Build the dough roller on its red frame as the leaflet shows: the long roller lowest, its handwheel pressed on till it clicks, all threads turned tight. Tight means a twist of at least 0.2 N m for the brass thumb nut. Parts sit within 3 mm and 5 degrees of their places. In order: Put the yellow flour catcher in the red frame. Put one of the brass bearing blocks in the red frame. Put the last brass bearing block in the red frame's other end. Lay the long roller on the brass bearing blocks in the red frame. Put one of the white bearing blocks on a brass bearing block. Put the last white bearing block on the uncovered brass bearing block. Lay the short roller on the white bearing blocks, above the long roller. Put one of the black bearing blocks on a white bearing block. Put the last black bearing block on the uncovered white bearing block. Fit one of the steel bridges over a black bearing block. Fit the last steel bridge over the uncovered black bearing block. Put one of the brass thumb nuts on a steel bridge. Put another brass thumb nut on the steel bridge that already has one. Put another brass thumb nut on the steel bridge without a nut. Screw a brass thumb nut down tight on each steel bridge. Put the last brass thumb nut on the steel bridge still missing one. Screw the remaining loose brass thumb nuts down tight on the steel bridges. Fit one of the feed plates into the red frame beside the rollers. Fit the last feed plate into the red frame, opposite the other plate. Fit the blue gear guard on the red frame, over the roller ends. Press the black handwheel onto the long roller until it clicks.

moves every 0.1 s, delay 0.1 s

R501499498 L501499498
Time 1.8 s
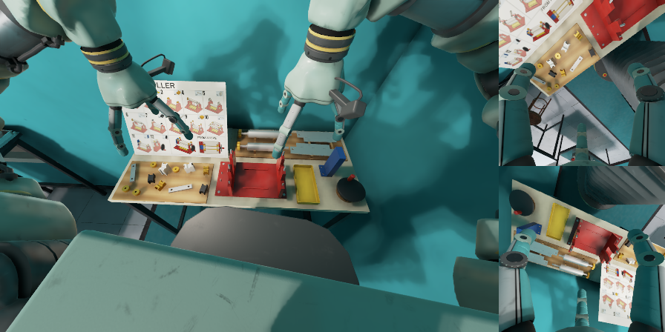C555 R529561318500600500402500518142t500418647i571541647m429541647e595521306 L446568325500600500598500482142t500582647i571459647m429459647e383534307

B498505503
B493516511
B487530519
B483538525
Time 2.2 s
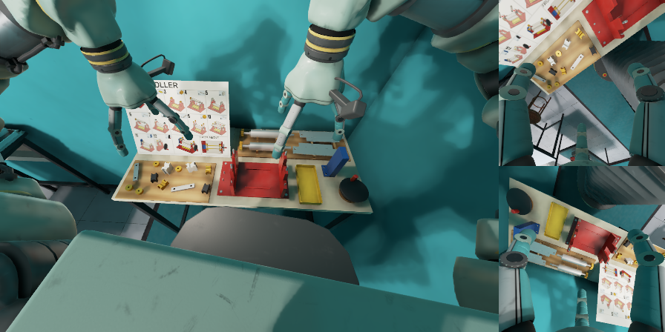C556 R529562318499600500402499518142t500418647i571541647m429541647e594521305 L445568325499600500598501482142t500582647i571459647m429459647e382534308

B484537524
B488527518
L505498500
R514501502
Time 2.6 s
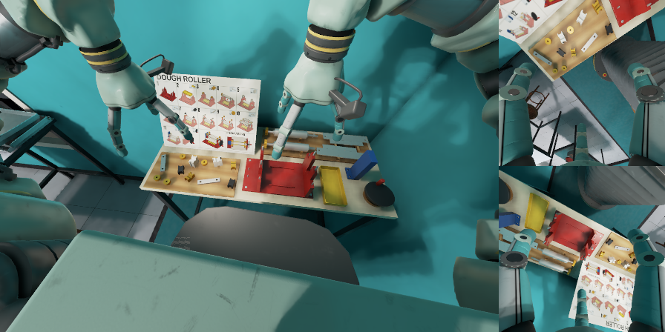C555 R530561318502600500402502518142t500418647i571541647m429541647e601521306 L447569325502600500598498482142t500582647i571459647m429459647e389534308

hold
hold
hold
hold
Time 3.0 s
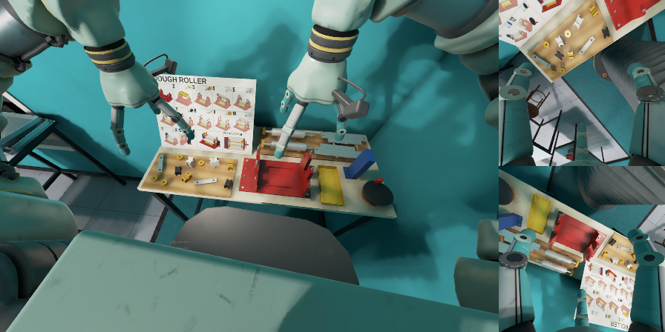C556 R529562318499600499402499518142t500418647i571541647m429541647e594522305 L446568325499600500598501482142t500582647i571459647m429459647e381534308

hold
hold
hold
hold
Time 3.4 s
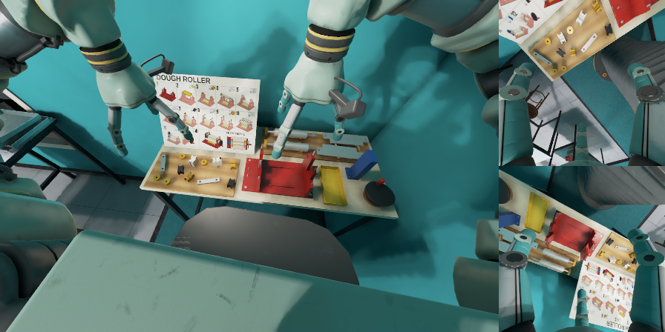C555 R529561318501600500402501518142t500418647i571541647m429541647e596521306 L446568325501600500598499482142t500582647i571459647m429459647e384534307

hold
hold
hold
R499499498
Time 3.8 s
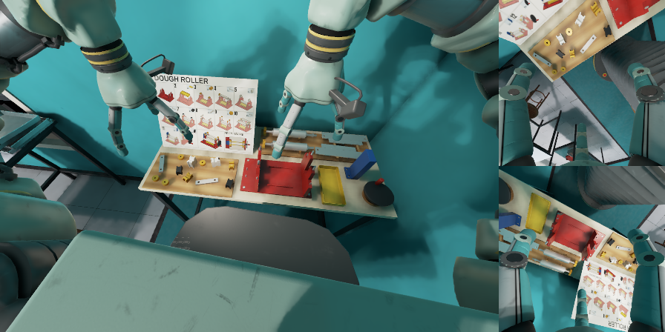C555 R529561318500600500402500518142t500418647i571541647m429541647e595521306 L446568325500600500598500482142t500582647i571459647m429459647e383534307

R501503499e501504500 L501502499e502504502
R502510499e501512500 L502509499e502511502
R503520499e501521500 L503519499e501520502
R502529498e500530501 L502529499e500528501
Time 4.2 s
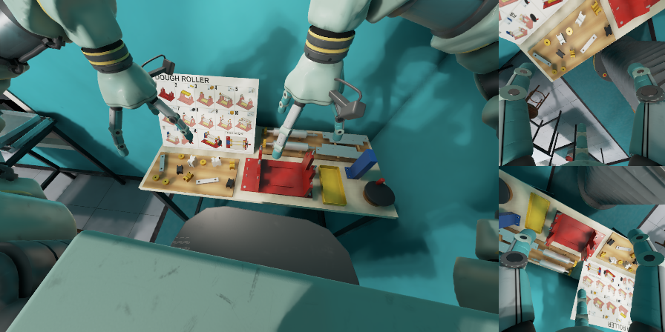C555 R529562318500600500402500518142t500418647i571541647m429541647e596521306 L446568325500600500598500482142t500582647i571459647m429459647e383534308

R501532498e500533501 L501532498e500532501
R500531498e500532501 L500531498e500532501
R500528499e500530500 L500528498e501530501
R501527499e500529500 L501527499e501529501
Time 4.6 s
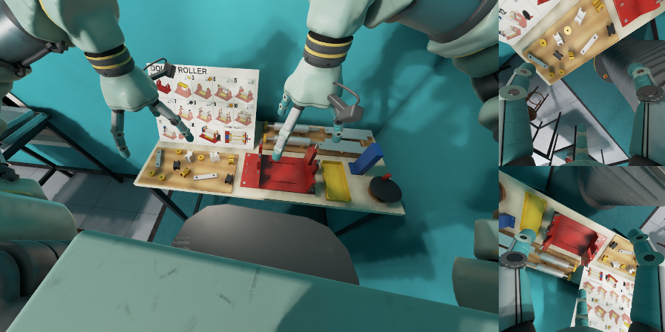C555 R529563318500600500402500518142t500418647i571541647m429541647e596522306 L446570325500600500598500482142t500582647i571459647m429459647e383534307

R501526499e500528500 L501526499e501528501
R501521498e500524499 L501521499e502524501
R501513498e499516499 Le502517501
L501505498
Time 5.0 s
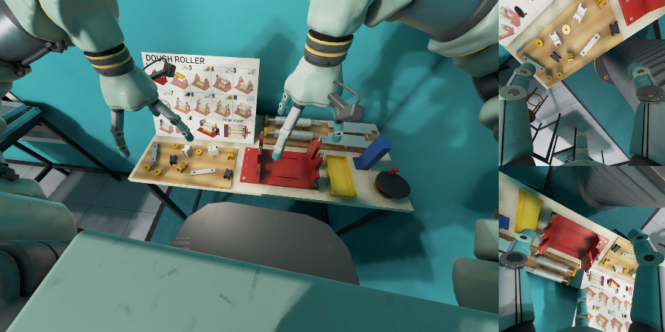C555 R529562318500600500402500518142t500418647i571541647m429541647e596521306 L446569325500600500598500482142t500582647i571459647m429459647e383534307

L501500498
hold
hold
hold
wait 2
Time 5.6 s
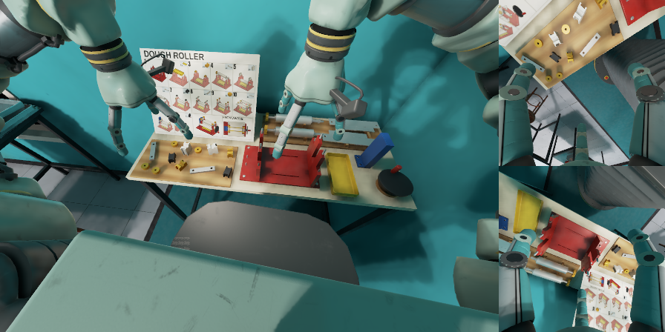C555 R529561318500600500402500518142t500418647i571541647m429541647e595521306 L446568325500600500598500482142t500582647i571459647m429459647e383534308

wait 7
R511503502t500504500i497498500m503498500 L507507505500498500500t500496500i496502500m504502500
R524509505t500505500i496498500m504498500 L513516513500497500500t500488500i489506500m511506500
R542517510500499500500t500505500i496498500m504498500 L523530524500494500500t500488500i490506500m510506500
R557524514t500504500i496498500m504498500 L530541533500492500500t500491500i491506500m509506500
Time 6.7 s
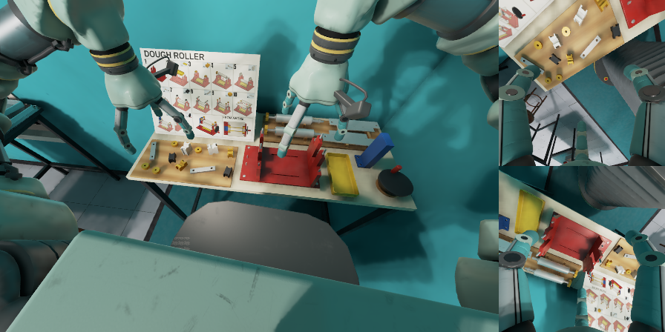C555 R533563319500600500402500518139t500423647i567539647m433539647e598522305 L448571328500600500599500484130t500573647i563463647m437463647e385535309

R568528518t500503500i496498500m503498500 L536550539500490500500t500494500i491506500m509506500
R574531519500499500500t500502500i497498500m503498500 L538554542501489500500t500495500i490505500m510505500
R576532519500498500500i501500500m500500499 L538553541501489500500t500495500i490505500m510505500
R576534519t500509502i488493502m513493502 L535550538501490500500t500493500i490505500m510505500
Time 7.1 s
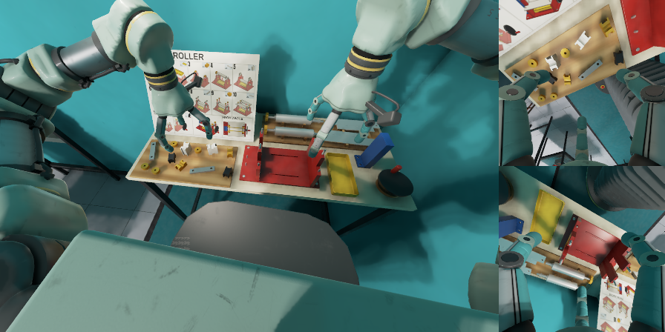C555 R553571325500600499401500516130t500426647i563536647m437536647e612527296 L458586340500600499600500494107t500564647i552470647m448470647e392543317

R570541517501498500500t500501500i499500500m501500500 L530542532501491500500t500492500i490506500m510506500
R561550515t500508501i488493502m512493502 L524534526501493500500t500492500i490506499m510506499
R543559510501498499500t500497499i505503499m495503499 L516523518501495500500t500492500i490506495m510506495
R525563505 L510515511501497500500t500492499i490506490m510506490
